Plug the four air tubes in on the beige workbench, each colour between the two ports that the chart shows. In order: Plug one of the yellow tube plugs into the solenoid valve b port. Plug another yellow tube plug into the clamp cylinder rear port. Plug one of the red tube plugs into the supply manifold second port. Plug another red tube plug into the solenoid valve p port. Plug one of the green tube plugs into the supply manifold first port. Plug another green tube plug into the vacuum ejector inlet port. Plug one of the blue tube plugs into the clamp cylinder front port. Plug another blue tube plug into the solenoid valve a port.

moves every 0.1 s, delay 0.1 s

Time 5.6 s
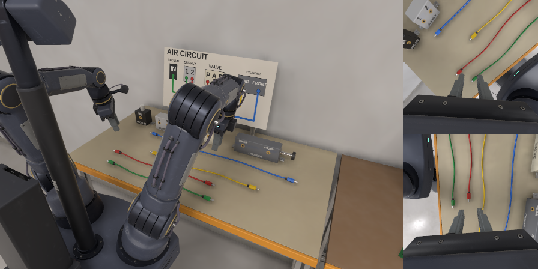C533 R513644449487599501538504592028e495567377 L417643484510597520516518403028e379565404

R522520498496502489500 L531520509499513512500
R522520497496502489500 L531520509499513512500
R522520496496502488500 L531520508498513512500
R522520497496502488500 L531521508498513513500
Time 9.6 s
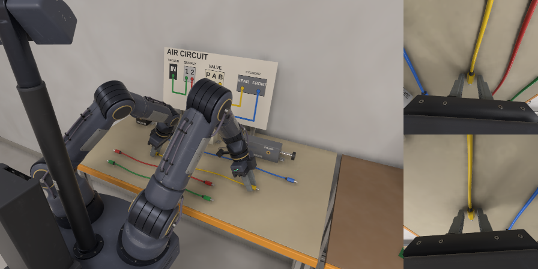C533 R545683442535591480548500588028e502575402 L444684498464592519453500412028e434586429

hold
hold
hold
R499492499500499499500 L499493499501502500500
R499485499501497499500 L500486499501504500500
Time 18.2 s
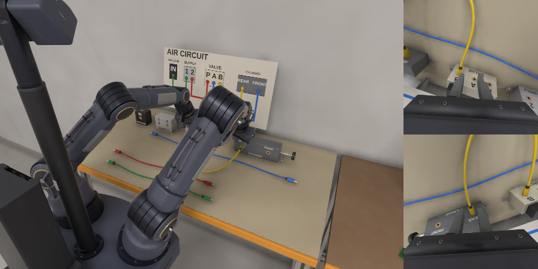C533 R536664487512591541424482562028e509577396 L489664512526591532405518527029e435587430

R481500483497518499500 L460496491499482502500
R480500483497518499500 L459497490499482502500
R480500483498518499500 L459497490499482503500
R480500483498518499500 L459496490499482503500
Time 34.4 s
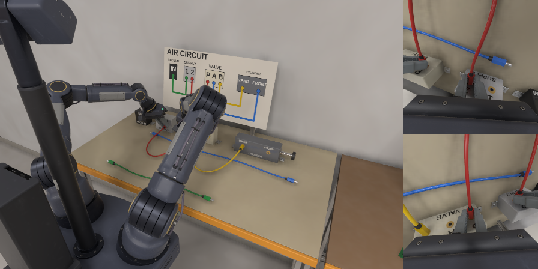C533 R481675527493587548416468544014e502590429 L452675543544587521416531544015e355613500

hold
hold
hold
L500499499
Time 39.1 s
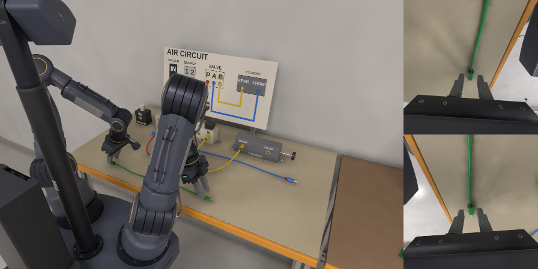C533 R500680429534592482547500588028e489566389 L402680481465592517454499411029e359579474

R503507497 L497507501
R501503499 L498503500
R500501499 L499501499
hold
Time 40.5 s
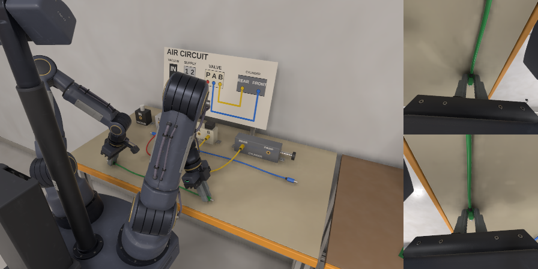C533 R502684428534592482547500588014e489567393 L400684481465592518454500411015e360581476

R494478505502493499500 L496478504501507499500
R490474510502490499500 L493474508502510499500
R484474518503486499500 L490474514503514498500
R479476524503484499500 L488476520503517498500
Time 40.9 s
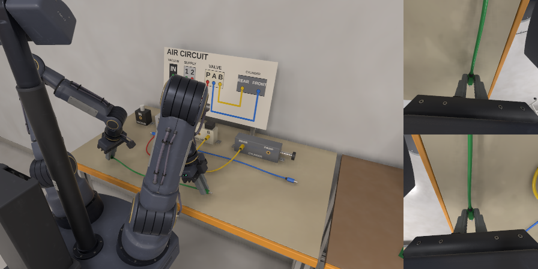C533 R500675431537592487538497593014e488566384 L399675483468592523446502416015e354575465

R476483528503482499500 L488482523503518497500
R475489532504482500500 L490489525503518497500
R474494535505481500500 L491494526503519497500
R474497537505481500500 L493497526503519497500
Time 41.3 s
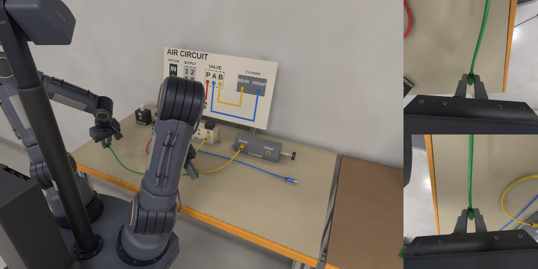C533 R490668443540592502513492599014e487565384 L394668493479592533426508433015e349569445

R473499539504481500500 L495498527503519496500
R471499541504481501500 L497499528502519496500
R472500542505482501500 L500499528502518496500
R471500545505482502500 L503499529502518496500
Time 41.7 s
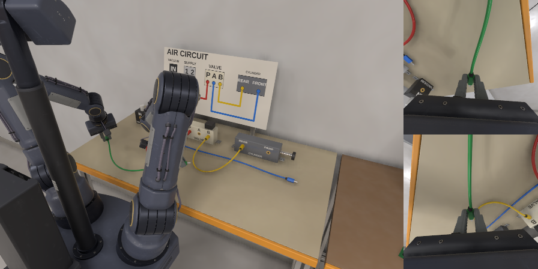C533 R478667460537591518485487598014e483565394 L391667505495591540411514457015e349567438

R471499547504482502500e495507529 L505499529501518496500
R470499548504482502500e496509530 L507499528501518496500
R471499549504482502500 L508499528501518496500
R472499548504483502500 L510499528501517496500
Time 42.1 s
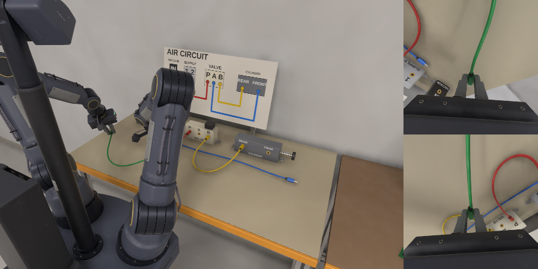C533 R464667484526590534456480588014e479569410 L394667520513590541403521485015e347570446

R472499548504484502500 L512499527501516497500e485515529
R473499548504484502500 L513499527500516497500e483519531
R473499549503485502500 L513499527500516496500e484522532
R474500549503485503500 L515499526500515496500
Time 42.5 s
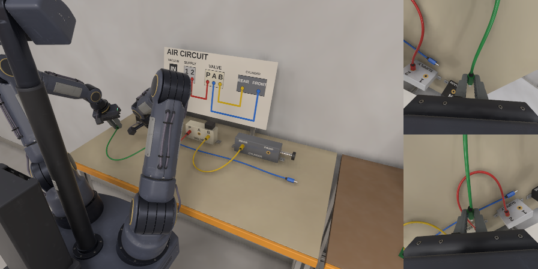C533 R453667502516589542439475575014e477574420 L398667531526589537403525506015e342575456

R475501548503486503500 L515501526500514497500
R476503547503486503500 L517503526500514497500
R478507546503486503500 L517507525500514497500
R483510542502487503500 L516510524499513497500
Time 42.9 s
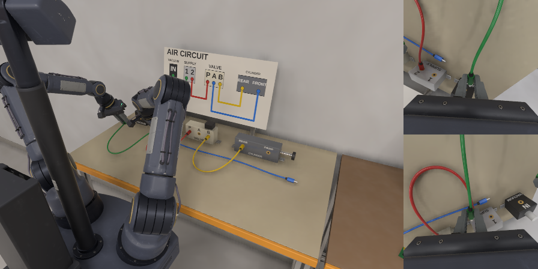C533 R441668524503588547426471560014e476584434 L404668543538588529409530527015e337586470

R490512533502489502500 L513512520499510498500
R496512525502492502500 L511512516500508498500
R501508515502495501500 L508508511500505499500
R503505508501497501500 L505504507500503500500
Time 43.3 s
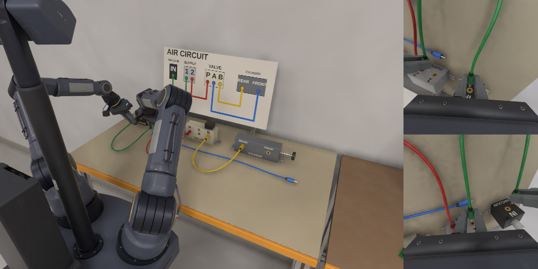C533 R436673539492587549418467546014e476596445 L410673553545587521415534541015e336598482

R502502503 L502502502
hold
hold
R501499498
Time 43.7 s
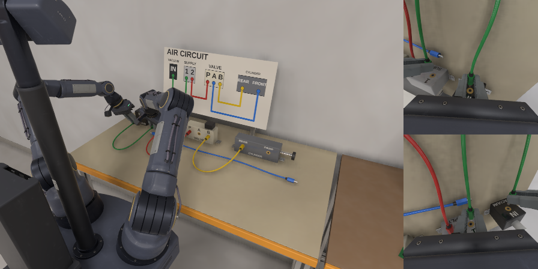C533 R437675542490587549417466544014e477599447 L411675555545587520416534543015e337601485

hold
hold
hold
R501499498
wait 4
L501499500
R502499500 L501498501
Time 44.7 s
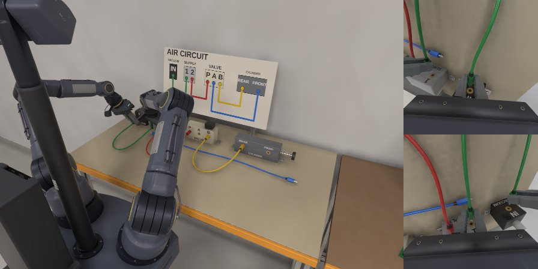C533 R437675542490587549417466544014e477599447 L411675555545587520416534543015e337601485

R503499502 L501498503
R504499503 L502498504
R504499503 L502498505e500508506
R503499503 L502498504e499508505
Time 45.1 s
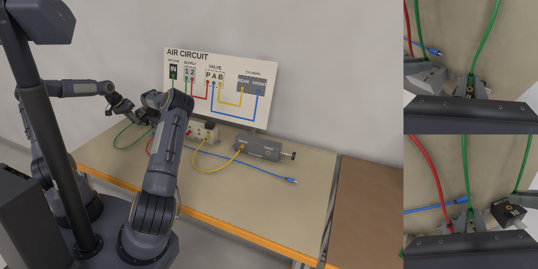C533 R438675543490587549417466544014e478600447 L412675557545587520416534543015e338602486

R502499503 L502499504e502505505
R502499503 L504499503e504503504
R503499503 L503499503e504503504
R503499504 L503499504
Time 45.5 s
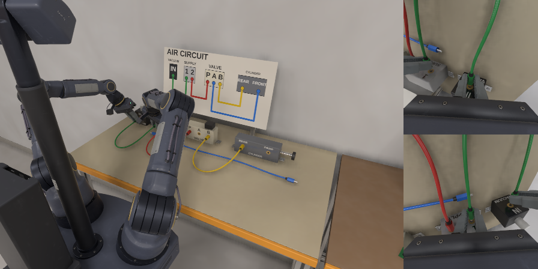C533 R439675545490587549417466544014e478602449 L413675559545587520416534543015e339604488

R503499504 L503499504
R503499504 L504499505
R504499505 L504499505
R504499506 L504499506501500499500
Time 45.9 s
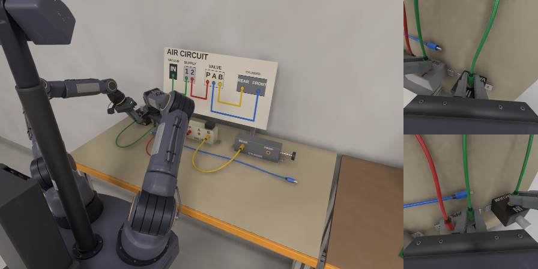C533 R440675547490587549417466544014e478603450 L413675561545587520416534543015e340605490

R504499506 L504499506
R505499508 L505499507
R505499509 L506500509
R506499510 L506500510
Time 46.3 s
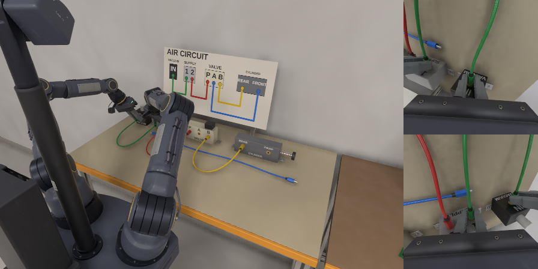C533 R440675548490587548417466544014e478605451 L414675562545587519417534543015e341606491

R505499509 L506499508
L506499509
R505499509
R502501501500500500500 L502501501500500500500
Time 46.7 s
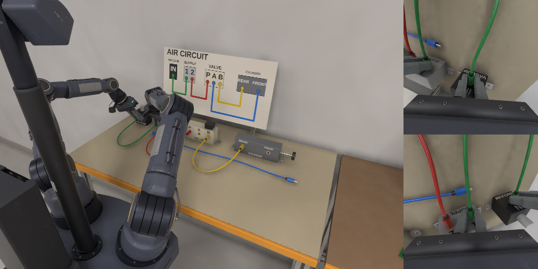C533 R441675548490588547417467544014e477606451 L414675562545587518417534543015e342607492

R502500502501500500500 L502500501501500500500
hold
L503500502
hold
